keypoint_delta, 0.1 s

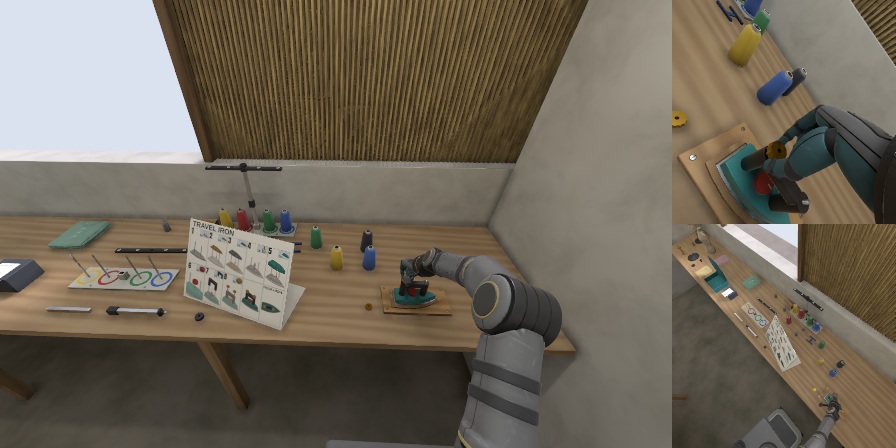R 240 673 592, 0 100 2, -22 -2 98, 15, tips 13 21 105, 12 58 106, 5 38 58. Base. Camera 1575, 0 59 81, 100 0 0

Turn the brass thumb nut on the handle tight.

R500500500501500496499500505t492499499i508501499m500500499 B500500500
